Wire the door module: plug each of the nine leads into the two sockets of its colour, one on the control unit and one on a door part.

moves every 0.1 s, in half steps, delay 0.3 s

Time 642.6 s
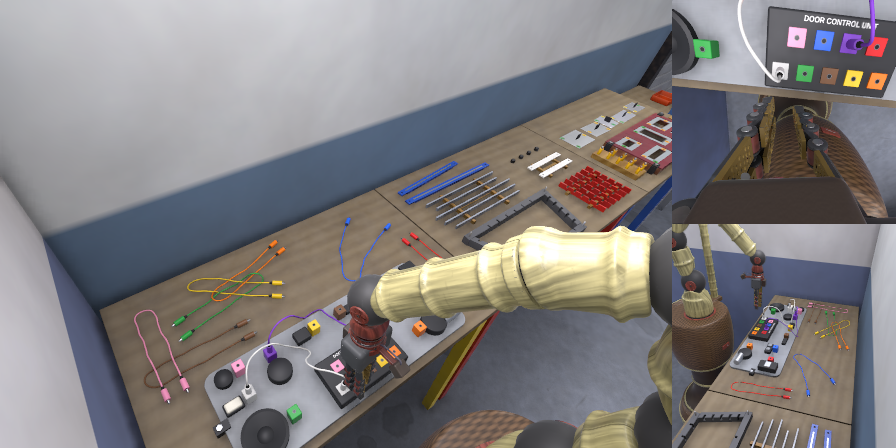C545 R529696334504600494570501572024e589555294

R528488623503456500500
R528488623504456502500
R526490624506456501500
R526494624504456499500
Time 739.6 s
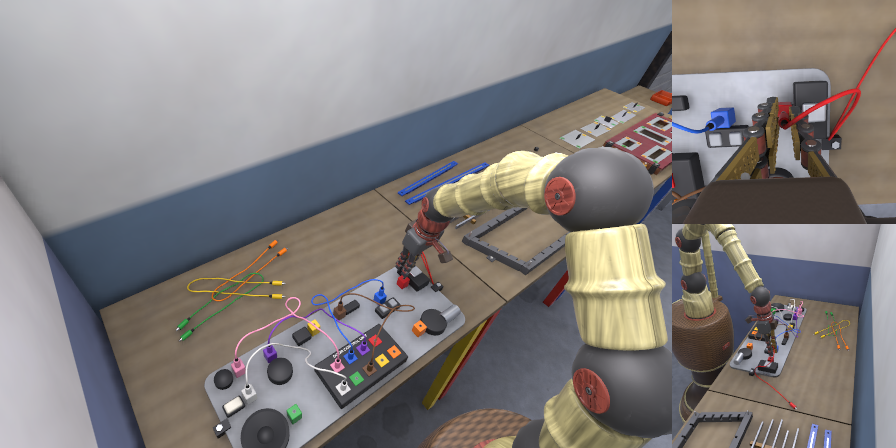C545 R566711422492599514580498559013e588569337

R502516499
R502522496
R503520495
R503522495
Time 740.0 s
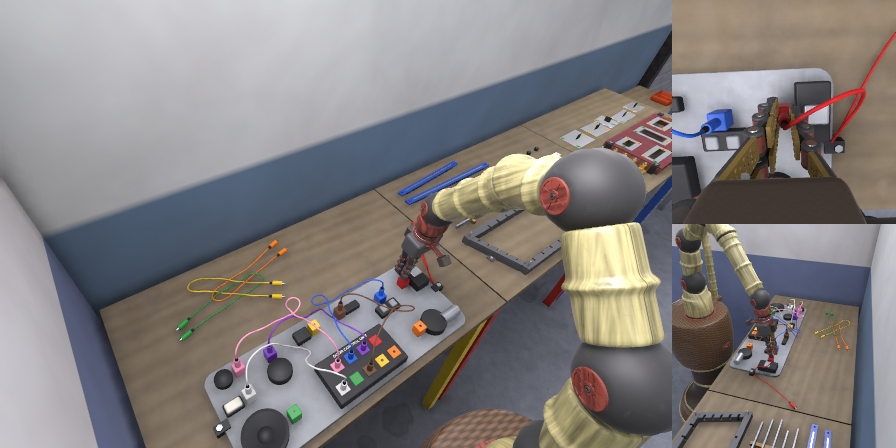C545 R566713422491599514580498559013e588570339

hold
hold
hold
hold
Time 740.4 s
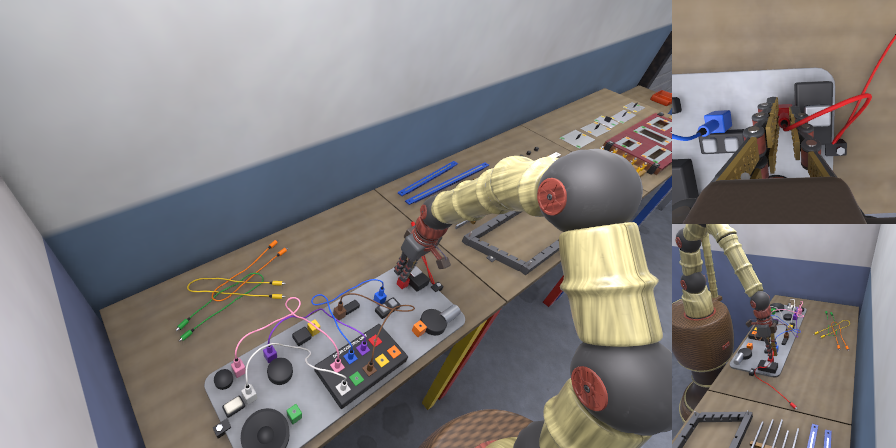C545 R566715422491599515580498559012e588571340

R503506498500500500500
R501498502501500502510
hold
R501496502
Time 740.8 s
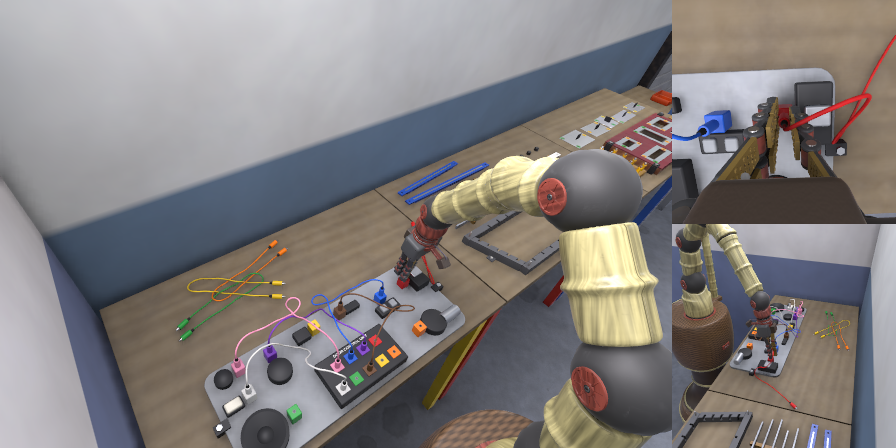C545 R566715422491599515581498559012e588571340

R500496500502500499500
hold
hold
hold
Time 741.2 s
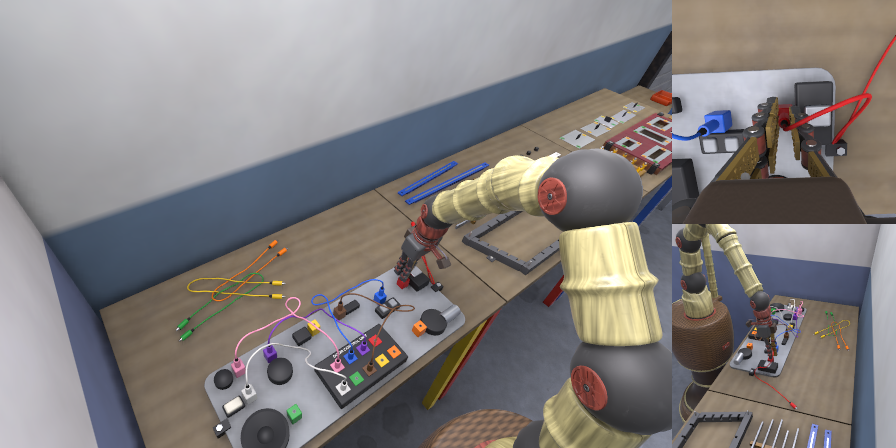C545 R566715422491599514581499559014e588571340

R508490491505500503500
R512480486508500507500
R514452479511500507500
R516424478509498505505
